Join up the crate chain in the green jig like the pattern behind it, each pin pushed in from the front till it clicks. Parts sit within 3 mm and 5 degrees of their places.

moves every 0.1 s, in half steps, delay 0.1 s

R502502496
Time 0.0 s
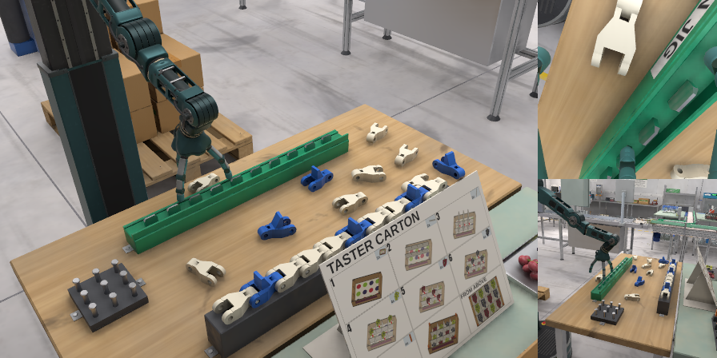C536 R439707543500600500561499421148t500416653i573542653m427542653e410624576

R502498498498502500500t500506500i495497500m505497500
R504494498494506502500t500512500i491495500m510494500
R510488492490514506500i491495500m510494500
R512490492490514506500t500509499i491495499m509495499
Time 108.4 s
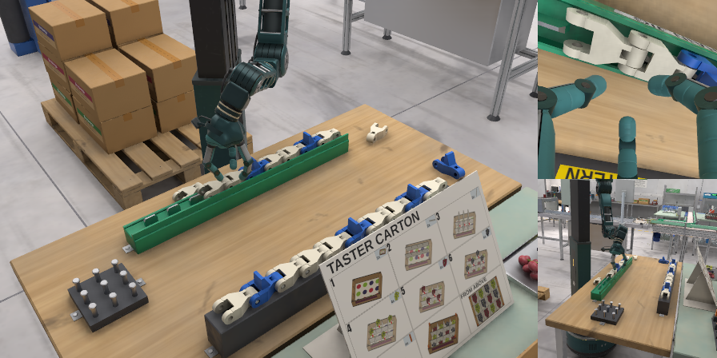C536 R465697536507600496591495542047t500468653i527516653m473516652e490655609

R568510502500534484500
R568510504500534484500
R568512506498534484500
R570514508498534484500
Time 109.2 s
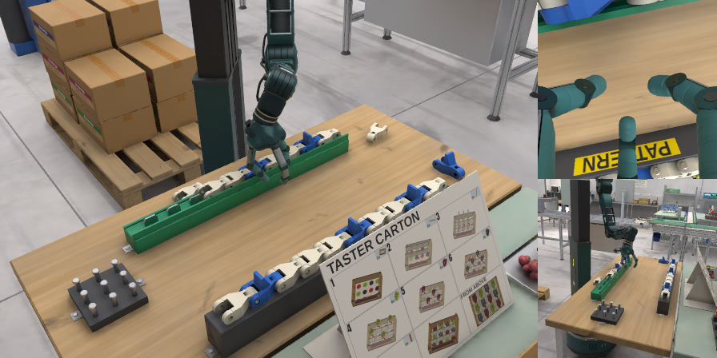C536 R492701537524596486597476498046t500468653i527516653m473516652e497656610

R570518516498536484500
R568516516498534484500
R566516518498534484500
R564516522498534484500
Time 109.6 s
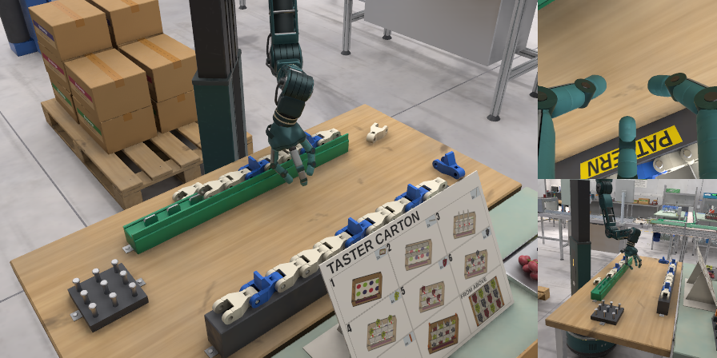C536 R508705540530592477589464472046t500468653i527516653m473516652e500657614

R563516524498534484500
R563518528498534484500
R561518529500534484500
R559516533500534484500
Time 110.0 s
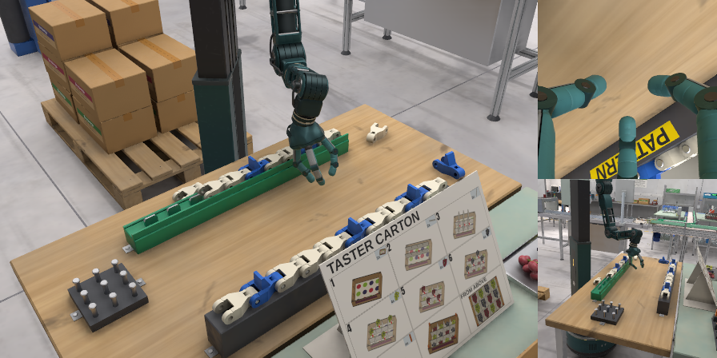C536 R522708545533589467575454452046t500468653i527516653m473516652e502659619

R557512535500536486500
R557510541502536486500
R555508543504536486500
R553506545504534488500
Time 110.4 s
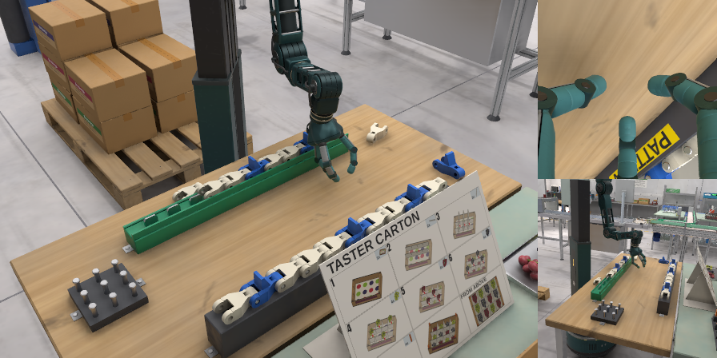C536 R534711553532586460555448434046t500468653i527516653m473516652e503660626

R549506549506534488500
R547502551508534490500
R545502555512536490500
R545500555512536490500
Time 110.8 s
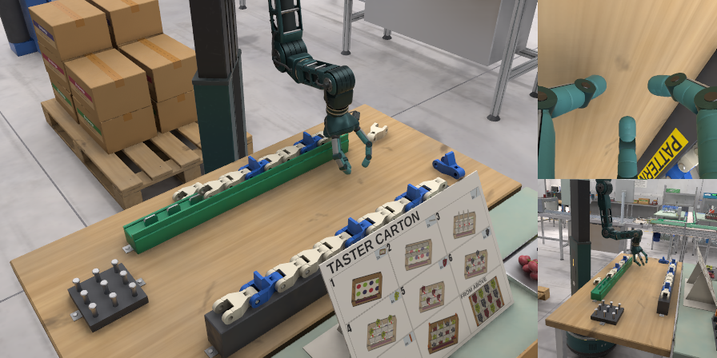C536 R545712563528585455533448421046t500468653i527516653m473516652e503661632

R543498557514534492500
R541496557516534494500
R537494557518534496500
R535494559520534496500
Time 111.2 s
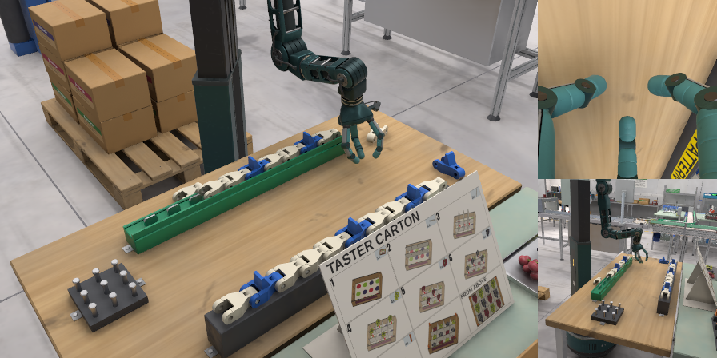C536 R554712575521588458509455411046t500468653i527516653m473516652e503662635

R533490559522532497500
R529488559522530497500
R527486559522528499500
R523488559524528501500
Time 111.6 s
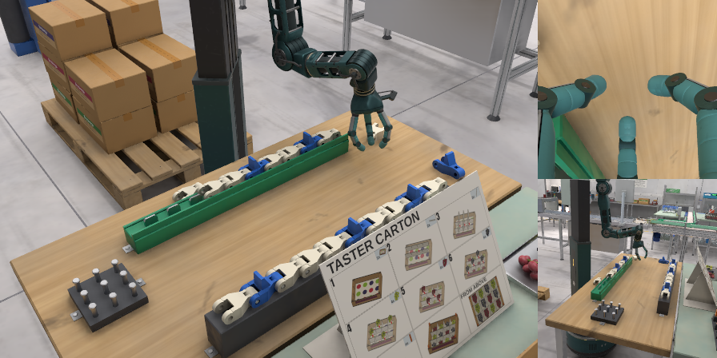C536 R560711586515593465489467406046t500468653i527516653m473516652e504662636

R521486559526530503500
R519484560526530503500
R519486562526528503500
R515488560526526503500
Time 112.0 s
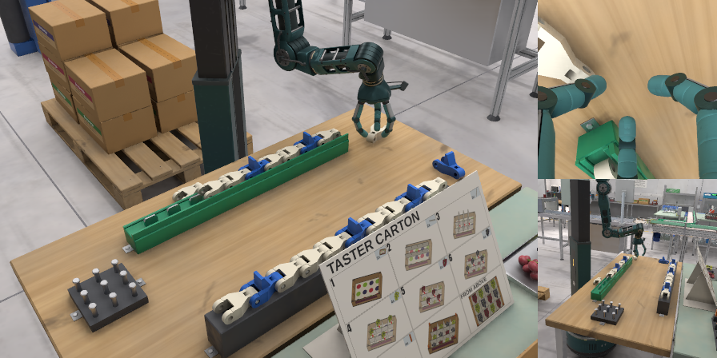C536 R564708598508598479469483407046t500468653i527516653m473516652e505661636

R513488558526526503500
R511490556524524503500
R509494544520518502500
R505496528512512502500
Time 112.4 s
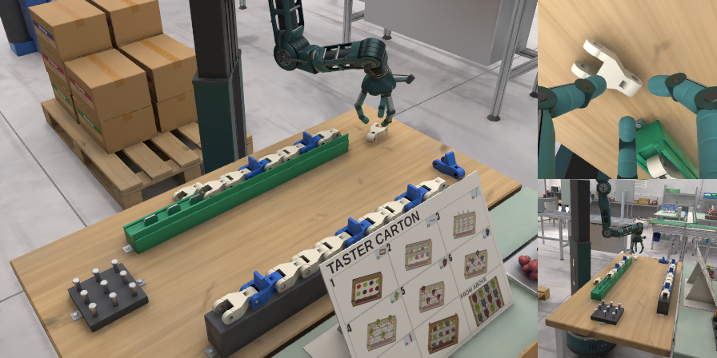C536 R567705613503600498450500413046t500468653i527516653m473516652e505661637

R504498512506506500500
hold
hold
hold
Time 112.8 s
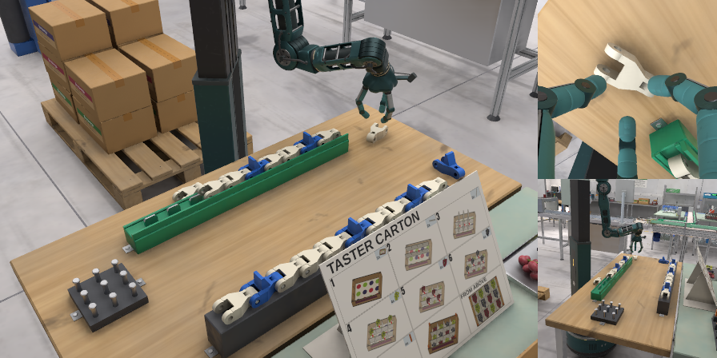C536 R568704617502600504445504416046t500468653i527516653m473516652e505662637

R498510500
R498524498
R498540498500502500500
R500550496
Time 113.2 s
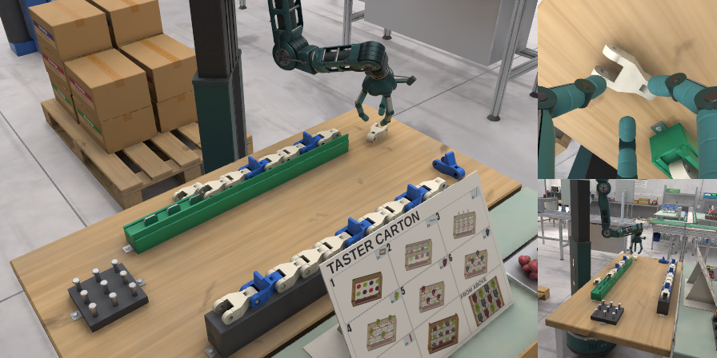C536 R568708617502600504445504416046t500468653i527516653m473516652e504662638

R500548498
R500536500498500500500
R500520500
R500510500
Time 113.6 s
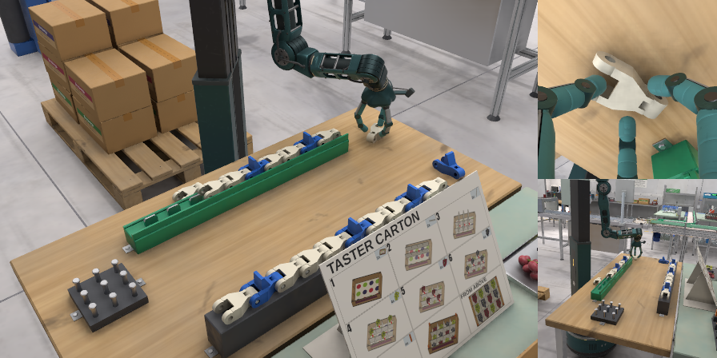C536 R568716616502600503444504417046t500468653i527516653m473516652e503662638

hold
hold
Rt500504500i497499500m502499500
Rt500506500i496497500m504498500
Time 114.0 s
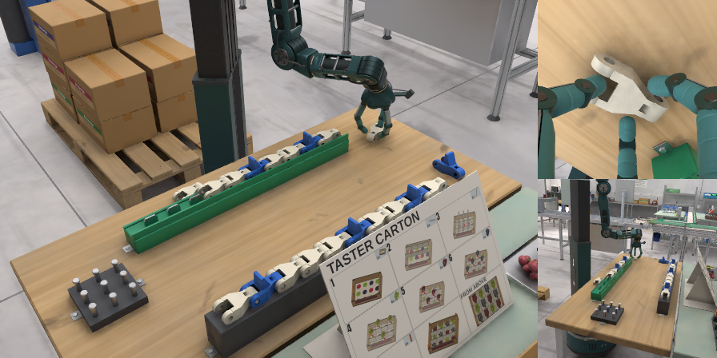C536 R568717616502600503445504417046t500468653i527516653m473516652e503662638

Rt500506500m504498500
Rt500506500i496497500m504498500
Rt500506500i496497500m504498500
Rt500506500i496497500m504498500
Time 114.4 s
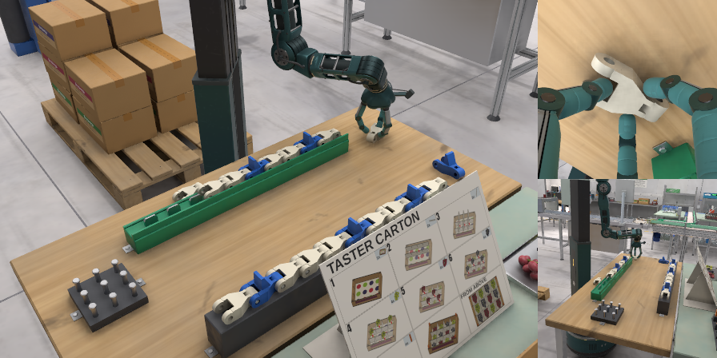C536 R568717616502600503445504417035t500476653i522513653m477513652e503662638

Rt500506500i495497500m504498500
Rt500500499i499500500m504498500
Rt500504498i496498498m503498499
Rt500509496i489494495m509495496
Rt500514494i484491492m514492493
Rt500511496i487492494m511494495
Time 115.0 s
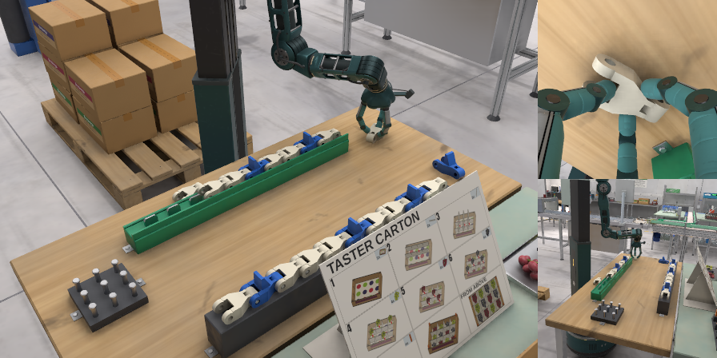C536 R568717616502600503445504417028t500480653i520512653m480511653e503662638

Rm511494495
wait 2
R500494500
R500484500
R498466498
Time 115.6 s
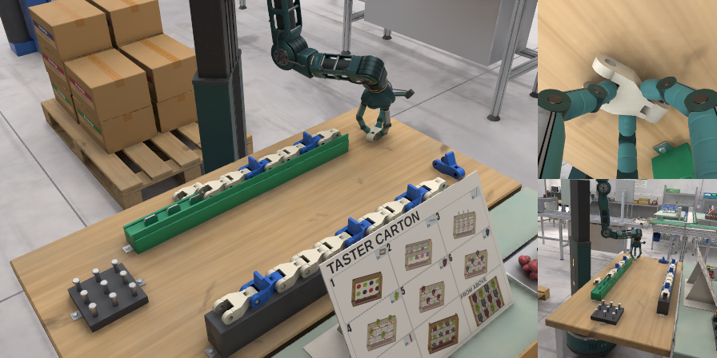C536 R568717616502600503445504417027t500480653i520511653m480511652e503662638

R496454492496496500500
R493456478490490500500
R489470464484484500500
R483488452476480499500
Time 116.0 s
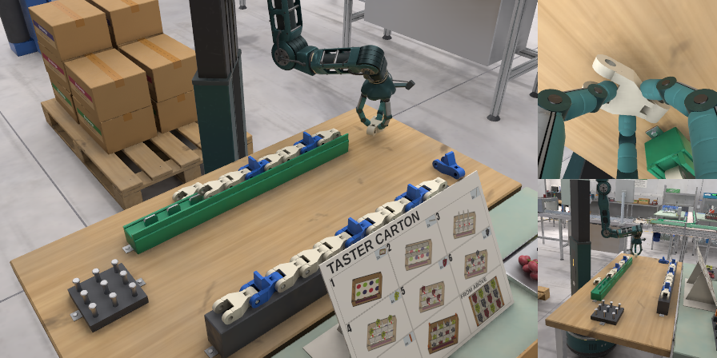C536 R567709614503600500447501415027t500480653i520511653m480511652e504662638

R479500443472476499500
R475504441472474499500
R475504439472472499500
R473502439470472499500
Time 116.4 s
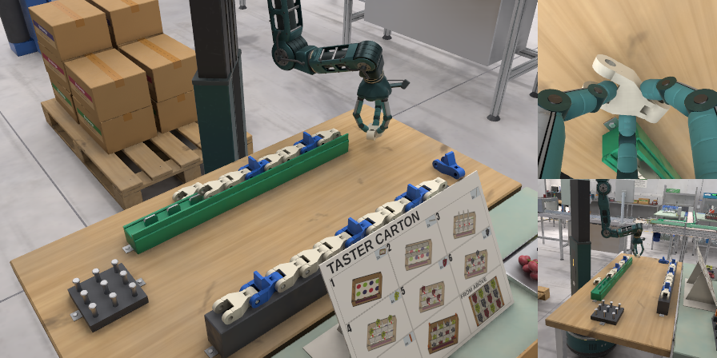C536 R563708603505598482462486409027t500480653i520511653m480511652e503662638

R473502439470472499500
R471500439472472499500i487492494m512493494
R469500439474472499500i488493494m511494494
R467498439474472501500i487492494m512493494
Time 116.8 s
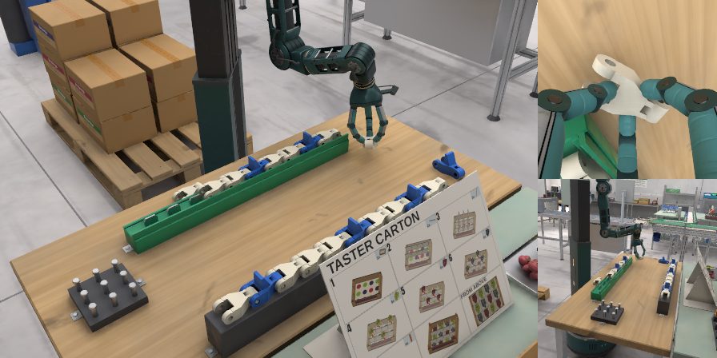C536 R558708589512593464480467408027t500480653i520511653m480511652e501662639

R465498437476470503500
R461498437478468505500t500512495i485491493m514493494
R457498439478466505500t500513494i484490492m515492493
R453498441480466508500t500512495i485491493m513493494
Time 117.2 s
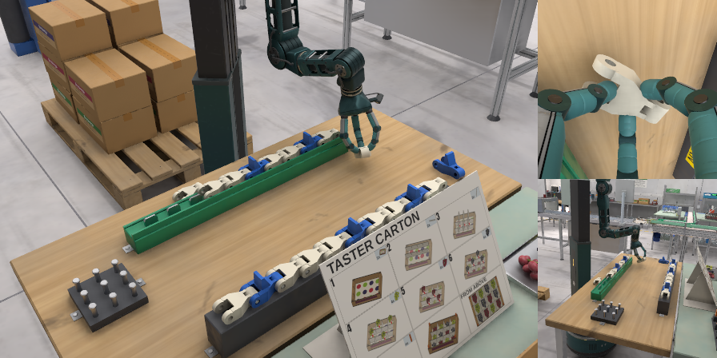C536 R551708576519586453501452413027t500480653i520511653m481511652e500662639

R451496443484466510500t500511496i487492494m512494495
R449496445486466512500t500512495i485491493m514493494
R447494445486466512500t500513494i484490491m515492492
R443494447488464512500t500514494i483490491m516491492
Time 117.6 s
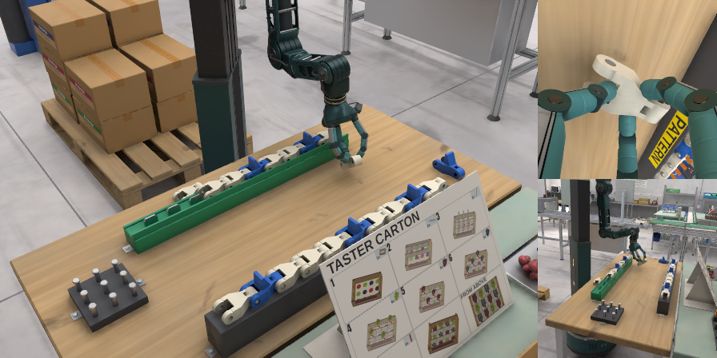C536 R540707564527581448525442422027t500480653i520511652m480511652e500662638

R441492451492464514500t500512495i486491493m514493493
R441488453494464514500t500513494i484490492m515492492
R439486457494464516500t500514494i483490491m516491492
R437484460496466516500
